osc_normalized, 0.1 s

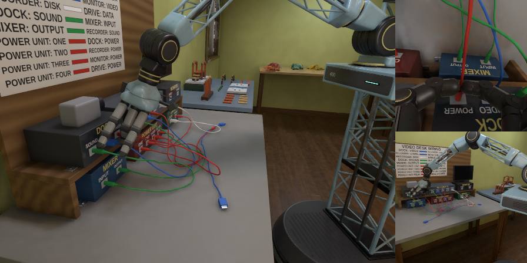R 963 186 140, 36 3 -93, 22 97 11, 1, tips 0 -14 156, 30 117 164, 0 10 158, -30 115 164. Camera 848 884 421, -12 -93 -35, -99 12 2

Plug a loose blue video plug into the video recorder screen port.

[0.009, -0.002, 0.000, 0.000, 0.000, 0.000, 1.00, 0.000, -0.009, 0.006, 0.000, -0.010, 0.007, 0.000, 0.015, 0.009, 0.000, -0.017, 0.009]
